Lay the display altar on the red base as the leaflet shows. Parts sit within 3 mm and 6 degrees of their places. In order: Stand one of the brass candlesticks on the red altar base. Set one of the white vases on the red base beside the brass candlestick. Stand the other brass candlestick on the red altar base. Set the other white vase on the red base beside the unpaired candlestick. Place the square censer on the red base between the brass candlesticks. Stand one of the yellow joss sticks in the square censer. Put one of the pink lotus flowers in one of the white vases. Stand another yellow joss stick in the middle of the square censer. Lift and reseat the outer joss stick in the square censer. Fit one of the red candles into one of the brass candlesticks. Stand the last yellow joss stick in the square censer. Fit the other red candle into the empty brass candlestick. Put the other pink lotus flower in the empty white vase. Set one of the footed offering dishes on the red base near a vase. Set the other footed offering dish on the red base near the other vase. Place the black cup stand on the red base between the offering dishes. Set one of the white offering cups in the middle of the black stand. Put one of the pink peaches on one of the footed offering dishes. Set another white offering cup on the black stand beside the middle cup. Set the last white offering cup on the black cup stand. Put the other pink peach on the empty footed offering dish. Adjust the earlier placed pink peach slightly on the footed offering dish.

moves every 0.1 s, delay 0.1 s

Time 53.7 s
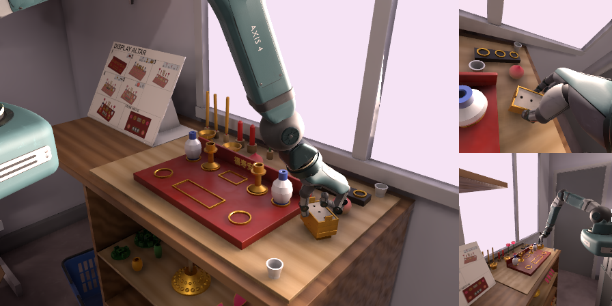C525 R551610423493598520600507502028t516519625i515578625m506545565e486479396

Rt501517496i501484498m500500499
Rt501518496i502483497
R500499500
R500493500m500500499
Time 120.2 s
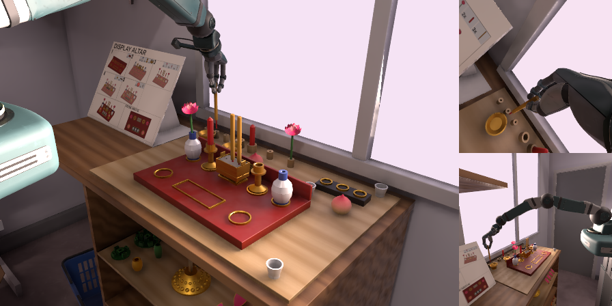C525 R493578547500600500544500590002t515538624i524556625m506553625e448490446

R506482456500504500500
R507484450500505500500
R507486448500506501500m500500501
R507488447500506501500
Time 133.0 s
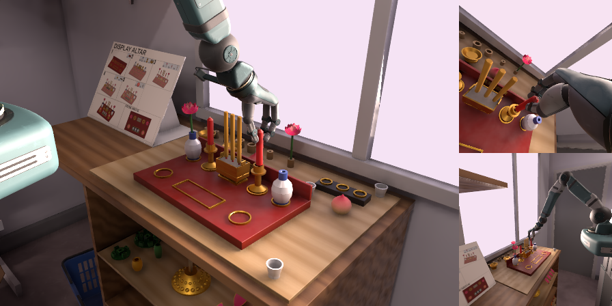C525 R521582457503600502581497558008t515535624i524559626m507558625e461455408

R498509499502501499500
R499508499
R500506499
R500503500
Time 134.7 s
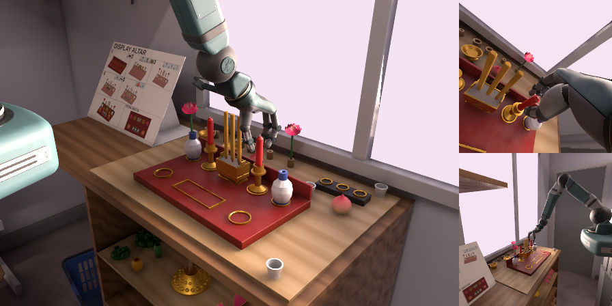C525 R520585457503600504582495557025t515527624i524567625m507567626e462457409

R502474504500499500500t500489500i500511500m500511500
R507466511t500483500i500517500m500517500
R514471522499498500500
R522486534499497501500
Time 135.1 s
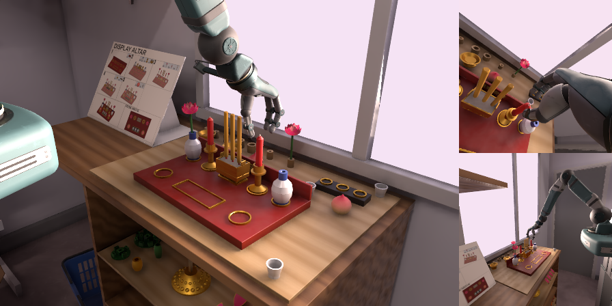C525 R522573460504600504581495558050t515515625i524580626m507580626e457452407

R527501541499496501500
R527510543499496501500
R526512542499497501500
R526513541499497501500
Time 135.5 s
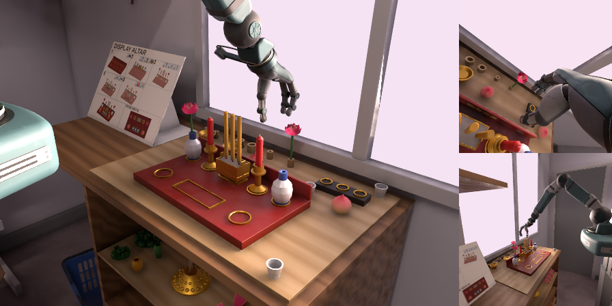C525 R534574477501600502578498563059t515510625i524584625m507584626e464464416

R525515541499497500500
R524518539500497500500
R519518530500498500500
R512517519
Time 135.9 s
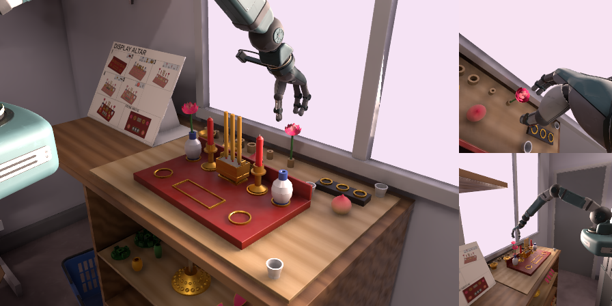C525 R544581494500600500575501566059t515510625i524584625m507584626e471481425

R506512509
R502506503
hold
hold
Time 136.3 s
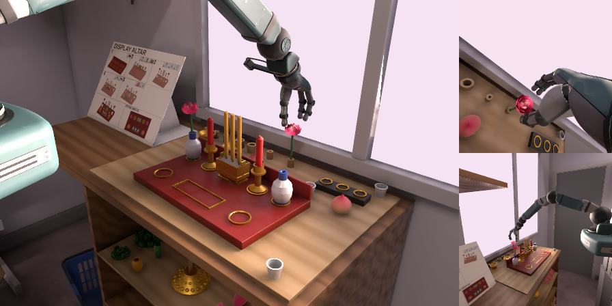C525 R547585498500600500575500566059t515510625i524584625m507584626e472485426

R500508502
R501515503t500504500i500496500m500496500
R501517502t500506500i499498500m500498500
R500514500t500504500i500496500m500497500
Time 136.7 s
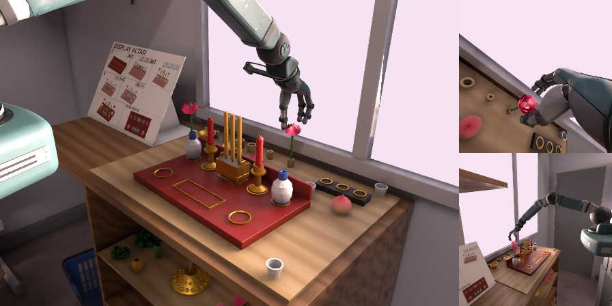C525 R547589499500600500575500566055t515512625i524582625m507582626e473489427

R500507500t500504500i500499500
Rt500499500m500499500
Rt500499500i500499500m500499500
R500500500t500504500i500495500m500494500
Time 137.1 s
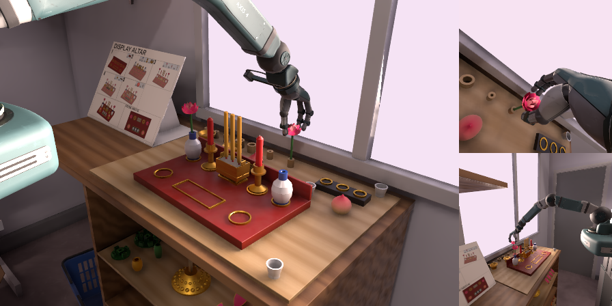C525 R547592499500600500575500566051t515514625i524580626m507580626e473491428

hold
Ri500495500m500494500
Rt500504500i500494500m500494500
Rt500504500i500494500m500494500
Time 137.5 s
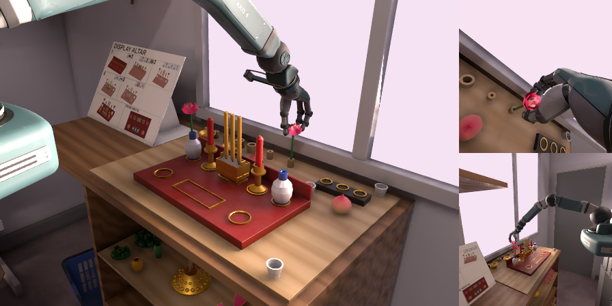C525 R547592499500600500575500566039t515519625i524573626m507573626e473491428

Rt500499500i500494500m500499500
Ri500494500m500500499
Rt500506499i500499500m500497499
Rt501510499m500495499
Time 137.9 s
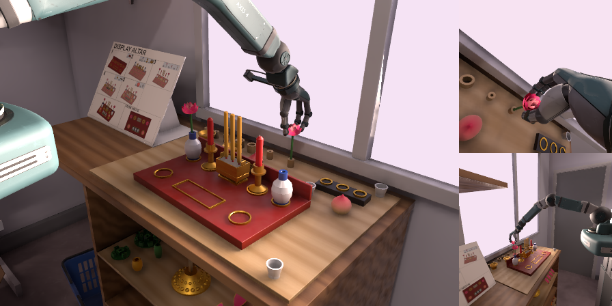C525 R547592499500600500575500566037t515518625i524569626m507571625e473491428

Rt501507499m500497499
R500499500i499498499
R500491500t500505499i499497499m500496499
R500483500t500506499
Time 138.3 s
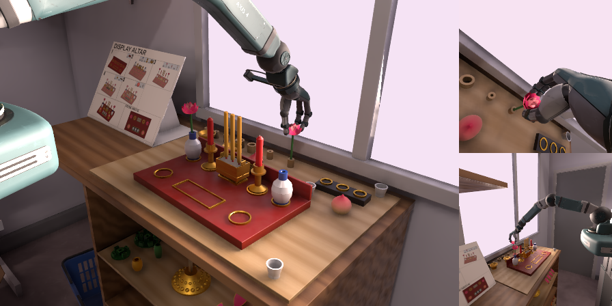C525 R547591499500600500575500566035t516520624i524570625m507570625e473490427

R499480500
R499482500
R500490500
hold
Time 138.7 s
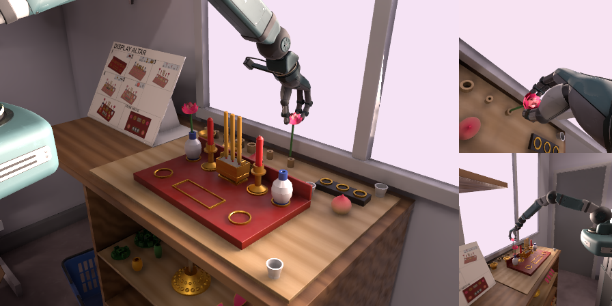C525 R547584499500600500575500566034t515521624i524569625m507570625e472485426

hold
hold
R498494493
R496488484
R493483472499501499500
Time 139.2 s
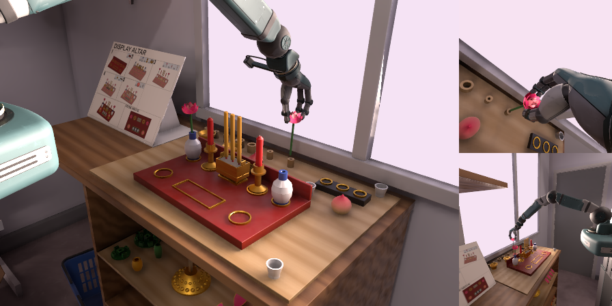C525 R546582497500600500575500566034t515521624i524569625m507570625e471481425

R490482463
R488481458498502499500
R488482456498502500500t499506499
R488483455498502500500t499507499i500497499m499496499
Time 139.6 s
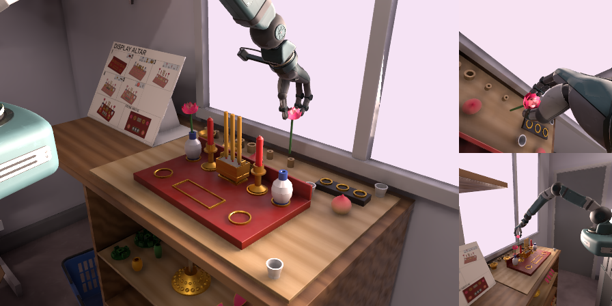C525 R542574481502600499576499565033t515521624i524569625m507570625e466465415

R489484454498502499500t500507499
R489485454498502499500t501508499i500497500m500495499
R489486454498503500500i500497500
R490487455498504500500
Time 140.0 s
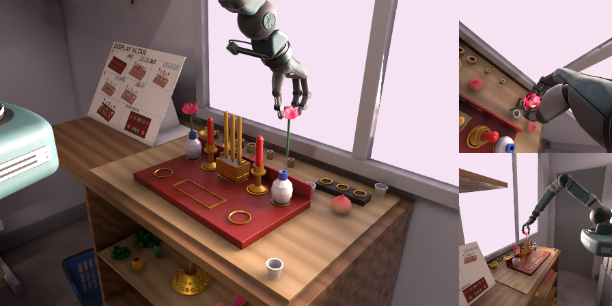C525 R537567461504600496579499562032t515522624i524569625m506569625e460453405

R490490459498504500500
R493497470
R497504482499502500500
R500504492
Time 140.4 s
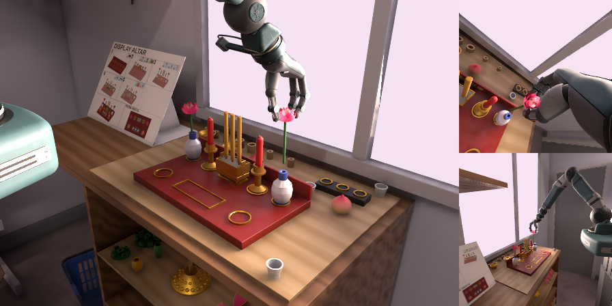C525 R533564446504600494581500558032t515522624i524569625m507569625e457448399

R501502497499500501500
hold
hold
R500502501
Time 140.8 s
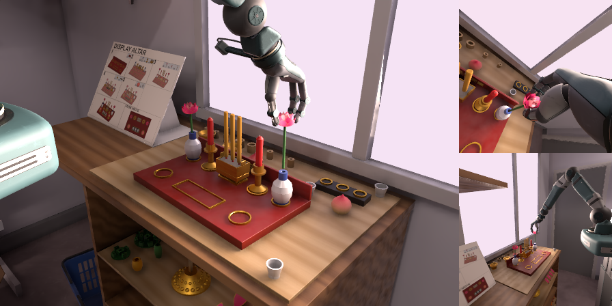C525 R533565444503600493582501558032t515522624i524569625m507569625e457448399

R499504501
R499505501
R500507500
R501513500
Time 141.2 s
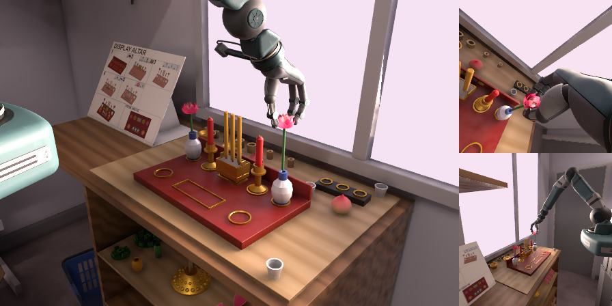C525 R532567445503600493582501558032t515522624i524569625m507569625e458449399

R502518499500501500500
R503520499501502501500
R502520499
R501514500
